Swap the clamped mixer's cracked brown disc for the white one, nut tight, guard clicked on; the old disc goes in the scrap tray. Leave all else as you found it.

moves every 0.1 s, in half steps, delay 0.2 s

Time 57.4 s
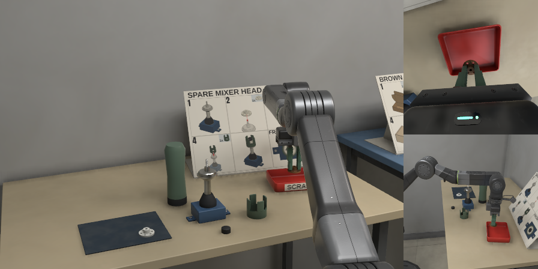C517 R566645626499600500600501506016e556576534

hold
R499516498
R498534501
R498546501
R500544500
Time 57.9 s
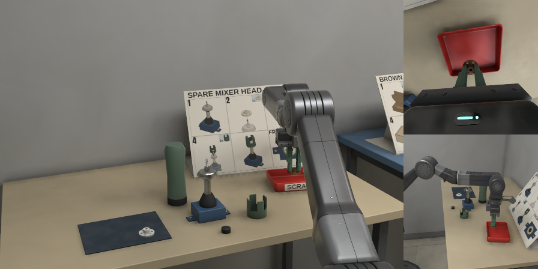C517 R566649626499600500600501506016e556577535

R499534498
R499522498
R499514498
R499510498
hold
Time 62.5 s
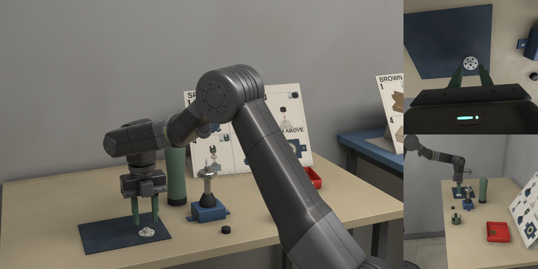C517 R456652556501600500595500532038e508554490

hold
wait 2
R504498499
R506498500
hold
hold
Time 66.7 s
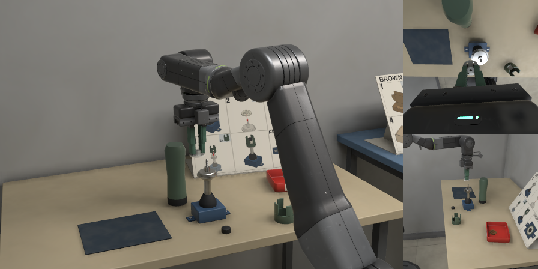C517 R496612579499600500591501541016e531545493

R505516502
R499510498500498500500
hold
hold
R501498497
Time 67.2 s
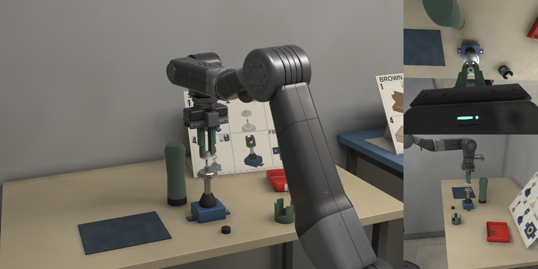C517 R498615580500600500590500543016e531545494

hold
R501502497501506502500
R499508498501512502500
R499510498500520500500
R501510497500524500500
R501510497500526500500
R501508497500524500500
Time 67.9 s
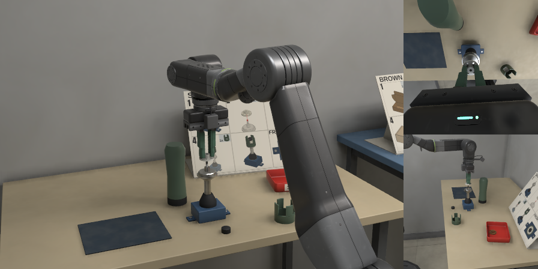C517 R498618580500600500595500531016e531545494

R499508498500516500500
R501508497
R501510497
R502510499
R502510499
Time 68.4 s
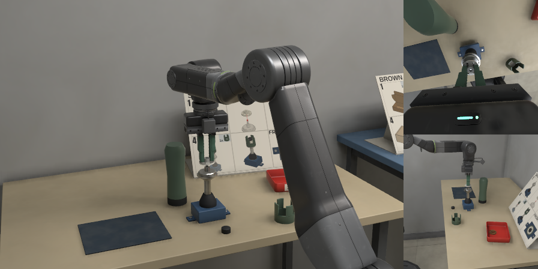C517 R498620580500600500598500519016e531545494

R501508497
R501504497
hold
hold
R501498497500500500526
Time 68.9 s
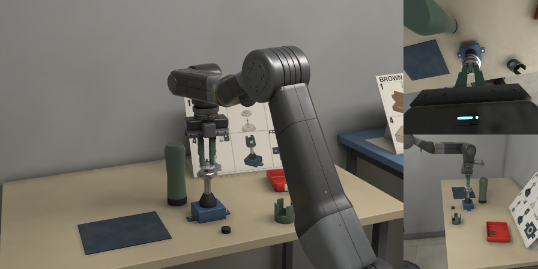C517 R498622580500600500598500520016e531546495

hold
hold
hold
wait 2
R500488500
R500468500
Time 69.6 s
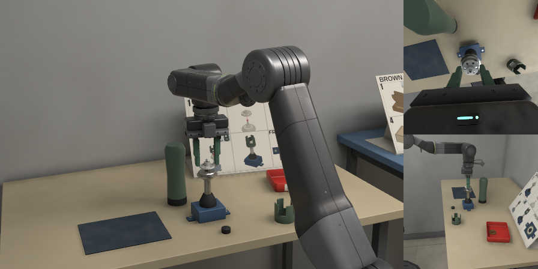C517 R498622580500600500598500520042e531546495

R503456492
R511458478500498500500
R518476460500496500500
R527500439500496500500
R532526429500494500500
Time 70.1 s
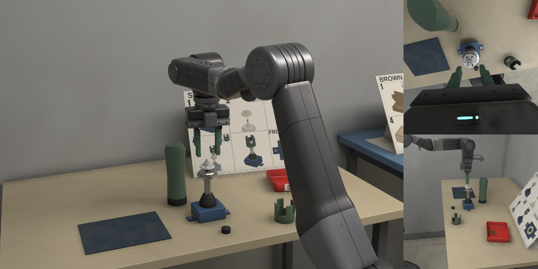C517 R500614576499600500598501521042e534542490

R532550431500494500500
R528572441500494500500
R522584452500494500500
R515590464499494498500
R511592474
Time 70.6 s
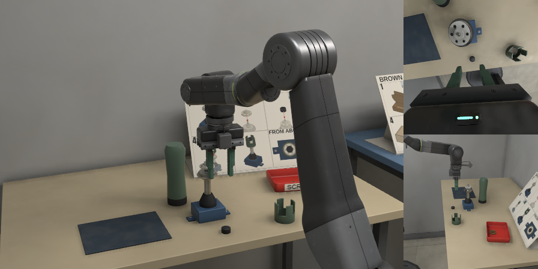C517 R507629560499600500596501526042e539537479

R507586484500496500500
R504572490500494500500
R502552495500494500500
R501536497500496500500
R501522497
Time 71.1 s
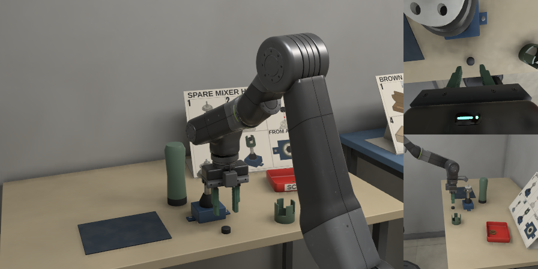C517 R509650556500600499595500531042e536539484

hold
hold
R500498500
hold
hold
hold
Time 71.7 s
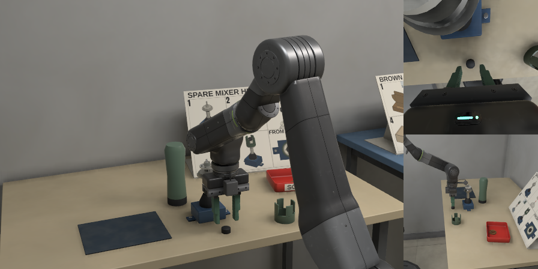C517 R509653556500600500595500531042e535540485

R499500498
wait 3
R499512498501498502500
R499524498
R502528499
R500524500502500499500
R500520500
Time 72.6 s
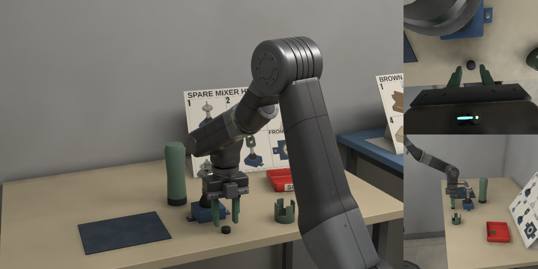C517 R509657556499600500595501532042e534541487

R499514498
R501506497
hold
hold
R500498500500500500460
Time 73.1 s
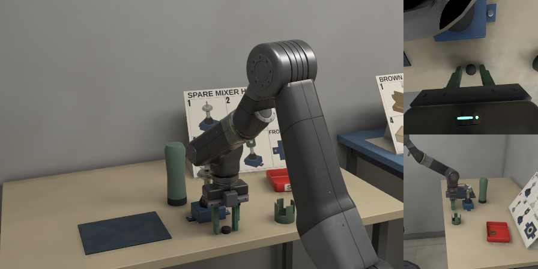C517 R509660556500600500595500532042e533542489

R500498500500500500460
R501500497500500500460
hold
hold
R500498500500500500476
hold
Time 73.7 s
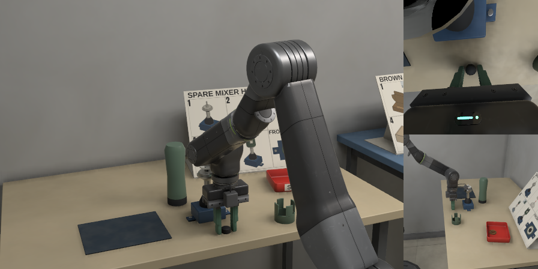C517 R509661556500600500595500532024e533542489

hold
R501498497
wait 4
R499480498
R499458498500496500500
R500434500500472500500
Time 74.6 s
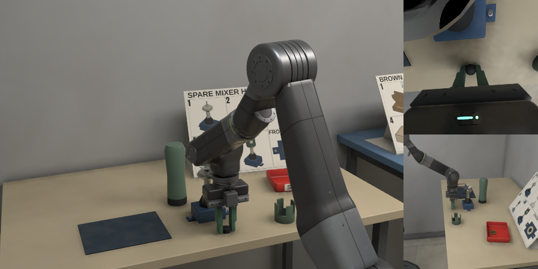C517 R509659556500600500595500532024e533542488

R500420500500444500500
R499408503500416500500
R497402508500396500500
R493402514500386500500
R490404519500386500500
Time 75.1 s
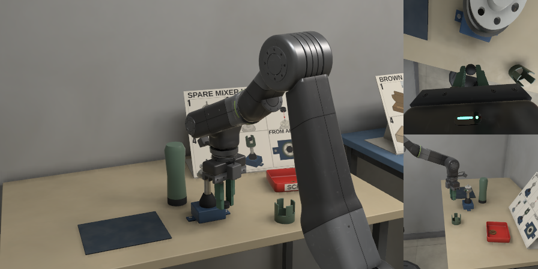C517 R508637557500600500561500579024e539537480

R486406529500386500500
R482412540500386500500
R476428553500384500500
R473448561500384500500
R470476564500386500500
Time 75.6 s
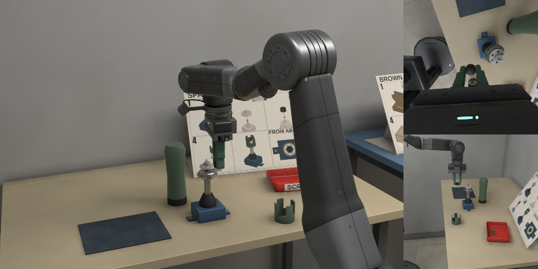C517 R504614567500600499461500592024e538538482

R472502559502386499500
R480518541503386501500
R489524522501388502500
R497522508501404502500
R499520503500426500500
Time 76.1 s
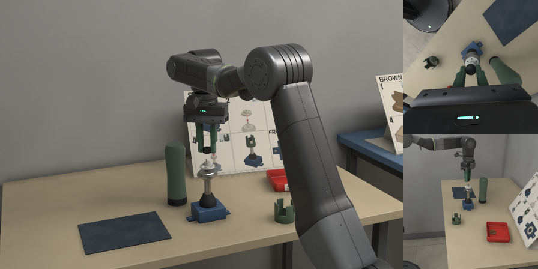C517 R498614579500600499401500512024e531545494

R499510498500458500500
hold
R501498497
hold
hold
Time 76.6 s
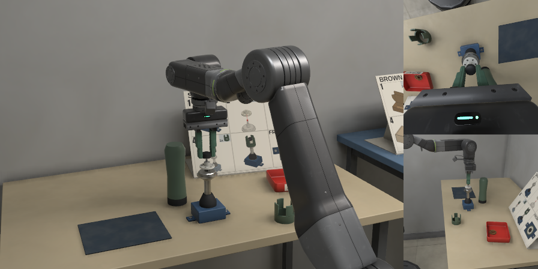C517 R498617580500600499403500477024e531545494

R502502499500504500500
R502506499502510499500
R500508500502518499500
R499506498500524500500
R501506497500528500500
R501506497501526502500
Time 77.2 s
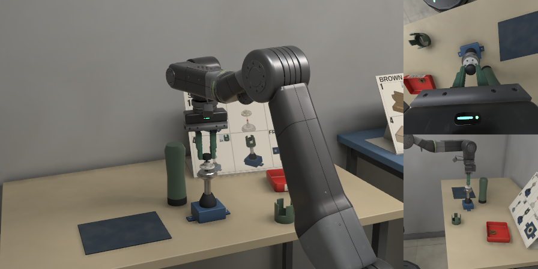C517 R498618580501600500401501489024e531546495

R501502497501516502500
hold
hold
R501500497500544500500
R501500497500590500500
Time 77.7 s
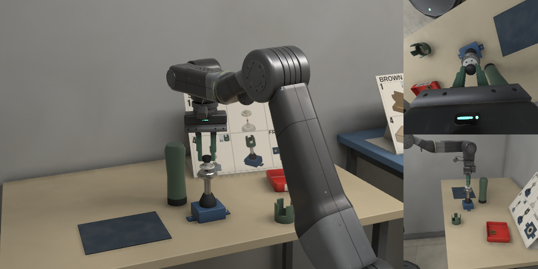C517 R498619580500600500400500505024e531546495

R501500497500608500500
R501500497500608500500
R499500498500610500500
R499500498500610500500
R499500498500610500500
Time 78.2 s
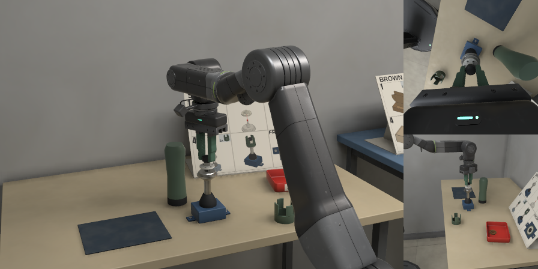C517 R498619580500600500441500581024e531546495

R500500500500610500500
R500500500500608500500
R500500500500608500500
R500500500500610500500
R500500500500610500500
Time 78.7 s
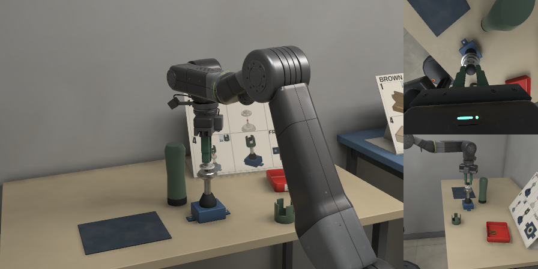C517 R498619580500600500536500593024e531546495

R500500500500610500500
R500500500500610500500
R500502500500610500500
R500502500500610500500
R500502500500610500500
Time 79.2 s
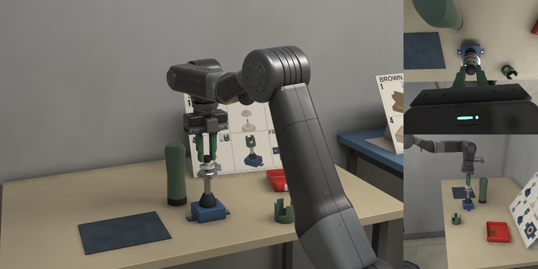C517 R498619580500600500600500508024e531546495

R500502500500610500500
R500502500500608500500
R500502500500608500500
R502502499502610499500
R502502499502610499500
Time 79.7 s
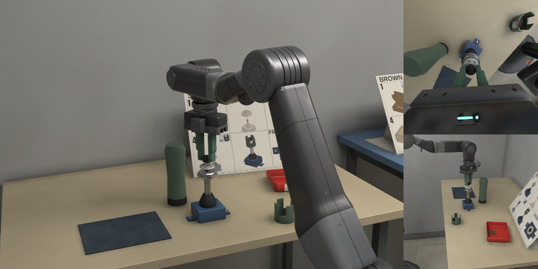C517 R498619580500600500560500420024e531546495

R502502499500610500500
R502502499500610500500
R502502499500610500500
R502502499500602500500
R502502499502564499500
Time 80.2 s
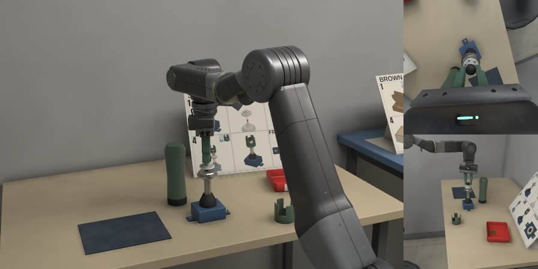C517 R498619580500600500473500404024e531546495

R502502499500524500500
R502502499500504500500
hold
R501498497500500500500
hold
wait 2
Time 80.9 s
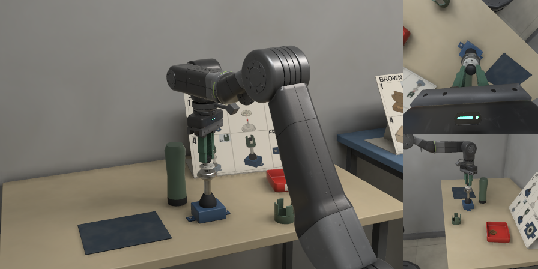C517 R498619580500600500446500416024e531546494

R501498497500500500510
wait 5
R502500499500496500500
R502500499500462500500
R502500499502418499500
R501500497502394499500
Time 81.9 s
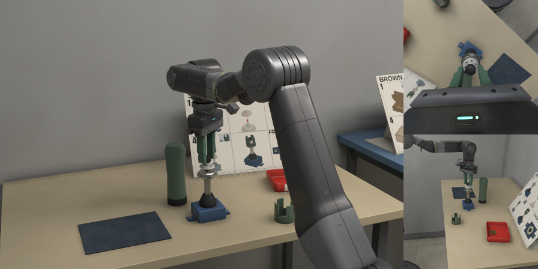C517 R498619580500600500456500410034e531546495

R499500498500390500500
R499500498500390500500
R501498497500388500500
R501498497500388500500
R502498499500388500500
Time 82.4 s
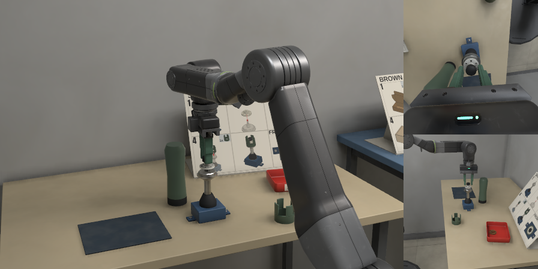C517 R498620580500600501543500410034e531545494

R502500499500388500500
R501498497500388500500
R501498497500388500500
R501498497500388500500
R501498497500390500500
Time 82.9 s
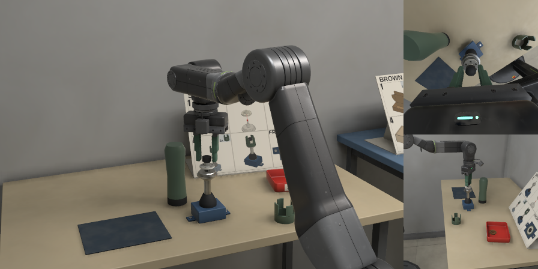C517 R498620580500600500600500491034e531545494

R499498498500390500500
R499498498500388500500
R501498497502388499500
R502498499502388499500
R501498497500388500500
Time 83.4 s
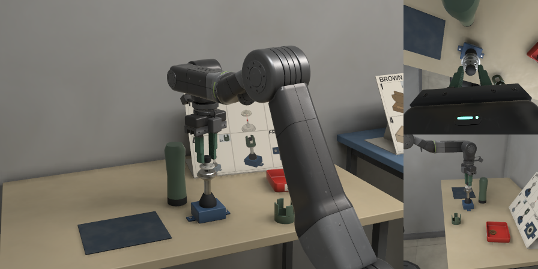C517 R498619580500600499559501581034e531546495

R499500498500388500500
R499498498500390500500
R501498497500390500500
R502498499500388500500
R502498499500388500500
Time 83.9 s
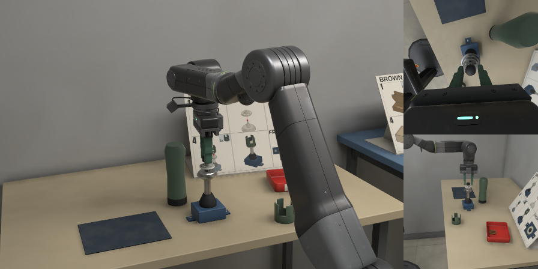C517 R498619580500600499462501592034e531546495

R501498497500388500500
R501498497501388502500
R499498498501392502500
R500498500500426500500
R499498498500468500500
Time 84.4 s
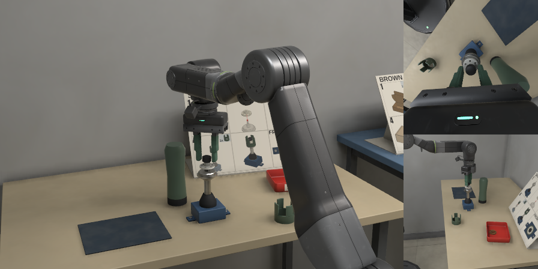C517 R498619580500600500400500505034e531546495

R501498497
hold
R502500499502502499466
hold
hold
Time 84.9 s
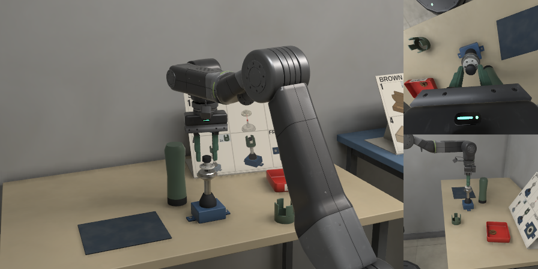C517 R498619580500600500400500491034e531546495

R501498497
hold
hold
R501498497500502500500
R501498497500536500500
R501498497500580500500
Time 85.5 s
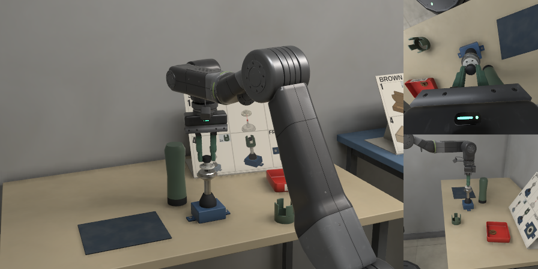C517 R498619580500600500400500492024e531546494

R501498497500606500500
R501498497500612500500
R501498497500612500500
R501498497500612500500
R499498498500612500500
